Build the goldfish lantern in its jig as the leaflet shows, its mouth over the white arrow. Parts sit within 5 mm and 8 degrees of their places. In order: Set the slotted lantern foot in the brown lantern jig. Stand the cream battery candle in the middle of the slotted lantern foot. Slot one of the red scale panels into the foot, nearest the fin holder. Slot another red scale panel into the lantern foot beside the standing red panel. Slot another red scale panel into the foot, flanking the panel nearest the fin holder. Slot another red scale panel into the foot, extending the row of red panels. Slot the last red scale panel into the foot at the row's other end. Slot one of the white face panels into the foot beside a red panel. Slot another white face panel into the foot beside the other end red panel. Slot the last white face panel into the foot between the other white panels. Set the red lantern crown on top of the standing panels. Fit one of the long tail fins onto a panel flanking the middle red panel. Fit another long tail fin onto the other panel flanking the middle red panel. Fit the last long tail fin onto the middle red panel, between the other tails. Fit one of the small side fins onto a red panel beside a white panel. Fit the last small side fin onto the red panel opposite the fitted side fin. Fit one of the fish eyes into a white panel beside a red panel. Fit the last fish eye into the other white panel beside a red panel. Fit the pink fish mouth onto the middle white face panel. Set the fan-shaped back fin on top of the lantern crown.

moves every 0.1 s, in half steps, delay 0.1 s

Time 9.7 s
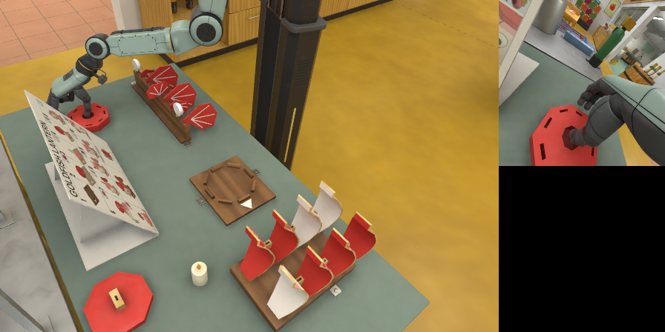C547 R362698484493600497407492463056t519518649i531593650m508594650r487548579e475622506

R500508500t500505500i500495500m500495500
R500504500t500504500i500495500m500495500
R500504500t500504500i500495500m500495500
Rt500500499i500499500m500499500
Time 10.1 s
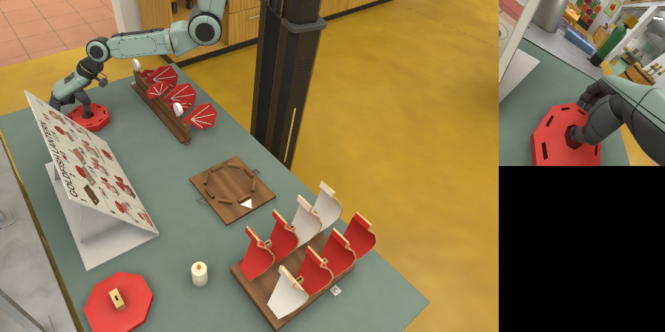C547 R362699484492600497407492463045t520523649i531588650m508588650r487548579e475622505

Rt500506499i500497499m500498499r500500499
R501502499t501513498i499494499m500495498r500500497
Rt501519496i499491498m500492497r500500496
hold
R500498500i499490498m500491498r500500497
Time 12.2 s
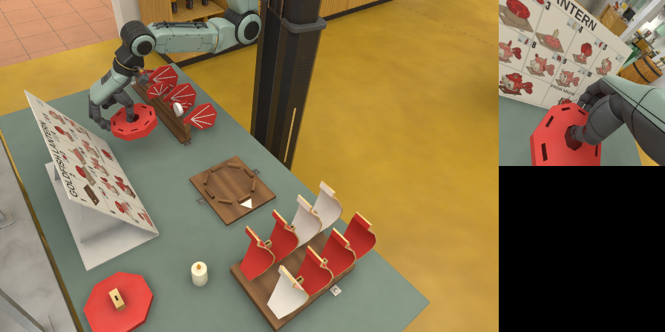C547 R418672444508600505405509469041t519525648i531585650m508585650r487552567e503623515

R574508438499496507500
R574512441499496507500
R574512447499496507500
R577510450499494507500
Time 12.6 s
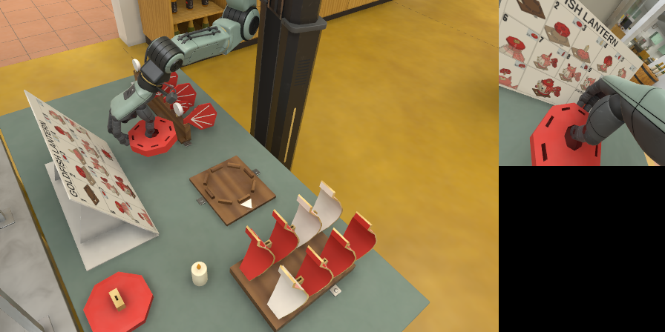C547 R434674431501600505405502468041t519525648i531585650m508585650r487552567e500623519

R579510452499494507500
R585508458499492507500
R591504467497490506500
R599506472496486504500
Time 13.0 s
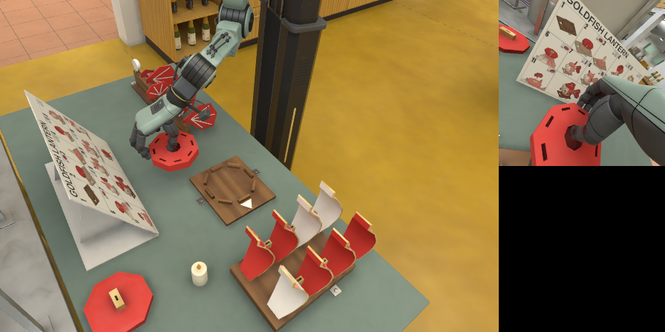C547 R449675422494600504407496464041t519525648i531585650m508585650r487552567e497623519

R603510477496484501500
R603520477496482499500
R601530477496478496500
R592542477496476496500
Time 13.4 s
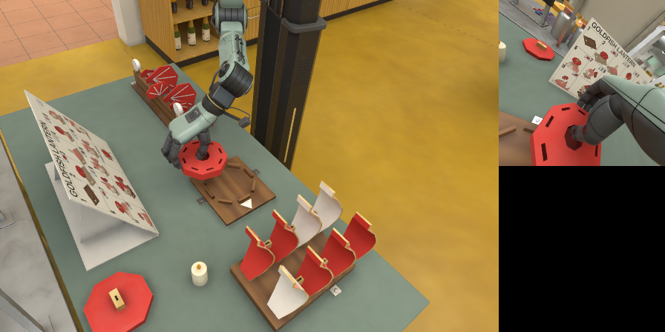C547 R471678417490599500412491454041t519525648i531585650m508585650r487552567e493622520

R579550478496478493500
R555550485499484493500
R527544493500492494500
R509528497
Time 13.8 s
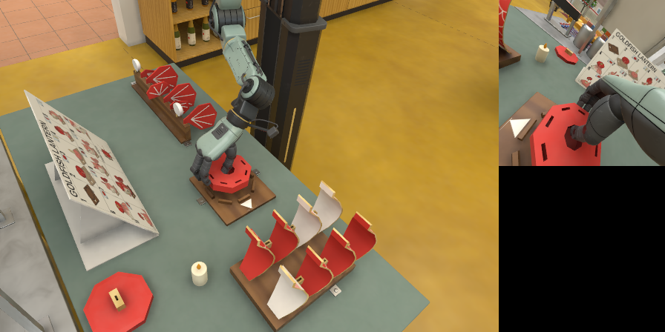C547 R489689412492600496420491441041t519525648i531585650m508585650r487552567e491623517

R501512499
hold
hold
R500500500
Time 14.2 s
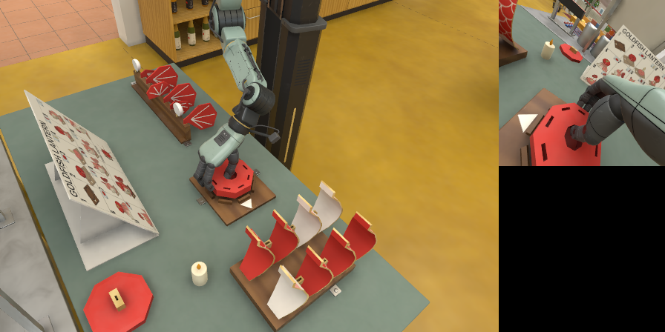C547 R490692412493600496420492441041t519525648i531585650m508585650r487552567e491623517

R500504500
R500506500
R499504501
R499504501
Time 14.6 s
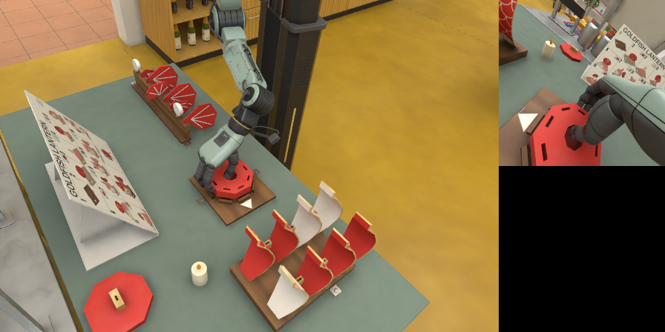C547 R490693412494600496420492441041t519525648i531585650m508585650r487552567e492623517

R501508501t502519497i499492499
R501512501
R500514500
R500514500
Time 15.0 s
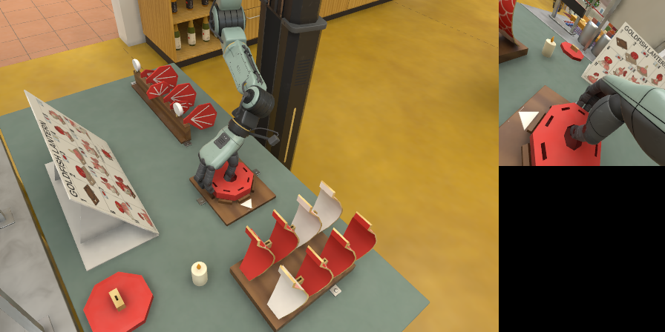C547 R490695412494600496420492441041t520525649i531586650m508586650r487552567e492623517

R500510500
hold
hold
R500500500
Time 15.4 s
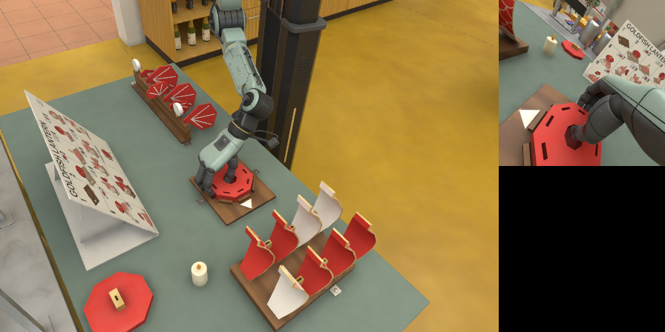C547 R490697412494600496420493440041t520526649i531586650m508586650r487552567e492623517

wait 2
Rt501509498i500495499m500496499
Rt499500500i500499500m500499500
Rt500499500i500501500m500501500
hold
Rt501500500i500501500m500501500
R500502500t500499500i500501500m500501500
Rt500495500i500505500m500505500r500500501
Rt500492500i500508500m500508500r500498506
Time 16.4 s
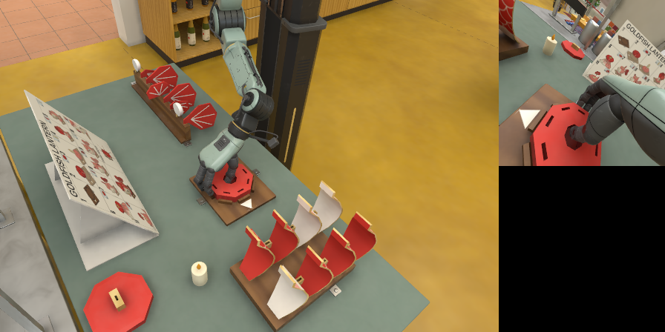C547 R490697412494600496420492440046t520523649i531588651m508588650r487552567e492623517

Rt500495500m500508500r500497508
Ri500502500r500497508
R500496500t500501500m500500499r500499506
R500480500m500498500r500500504
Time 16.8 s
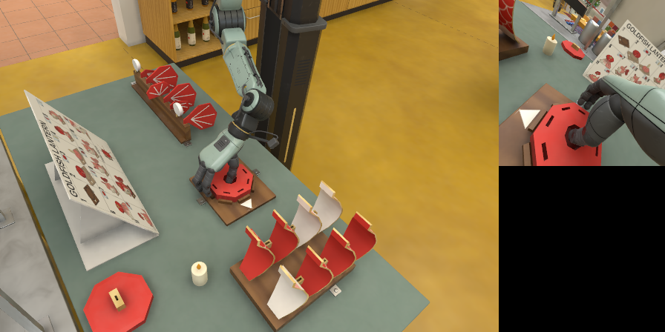C547 R490697412494600496420492440060t520517649i531595651m508597650r487548575e492623516

R499462496t500503499i500498499
R492448474500492500500t500505499i500494499m500496500r500500501
R486442449501484499500t500505500m500495500
R482442431503478497500i500497500m500495500
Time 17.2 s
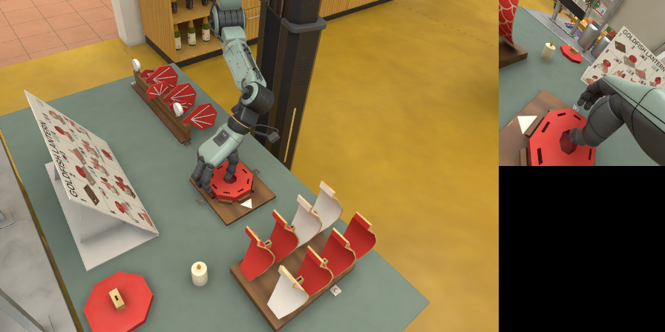C547 R489688408494600495423493437052t520521648i531591650m508593650r487548579e493623515

R481446421503474497500t500503500m500498500
R485448419503470497500t499500500m500499500
R491450419503468497500t500502500i500499500m500498500
R495456418503466497500t499500500m500499500
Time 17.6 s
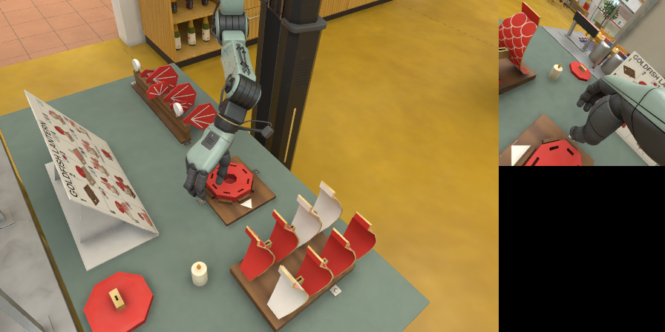C547 R486677393497600497435496424046t520524649i531589650m508590650r487548579e495623506

R498464418503462497500
R499470411503460497500t500499500
R498476404501460499500
R494488402501460499500i500501500
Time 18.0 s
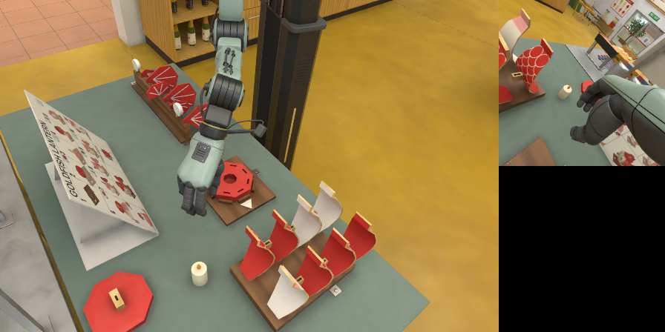C547 R485669374500600500459500409045t519524649i531588650m508588650r487548579e494622489

R494502405500460497500
R492516415499460499500
R493528428497460500500
R496540442497464500500
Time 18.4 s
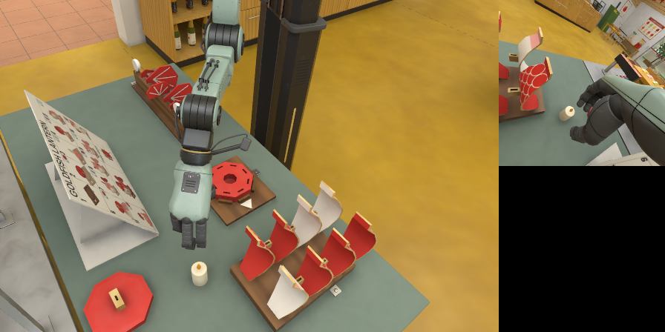C547 R484669354500600502489502401046t519523649i531589650m508588650r487548579e491616469

R497548455497470500500
R497546475497482500500
R499536493497494500500
R503522503
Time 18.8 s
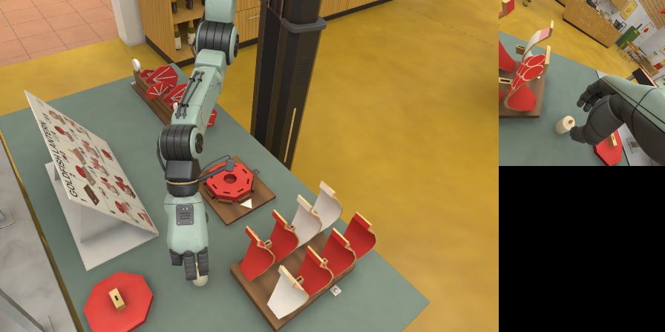C547 R482679343500600501512501401046t519523649i531589650m508588650r487548579e487610456

R503510503
hold
hold
R500520503
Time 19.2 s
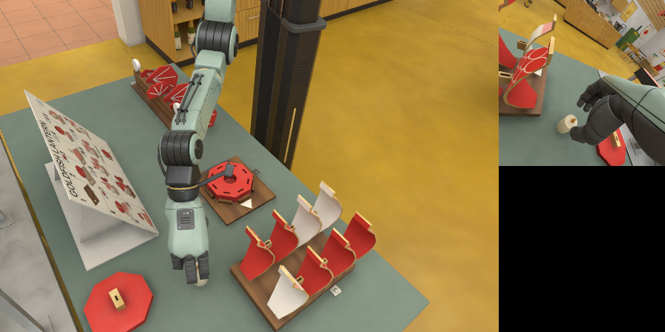C547 R483681343500600500512500401046t519523649i531589650m508588650r487548579e487610456

R500540503
R500550503
R501548501t500502500i500499500m500498500
R501534501t500505500i500496500m500495500
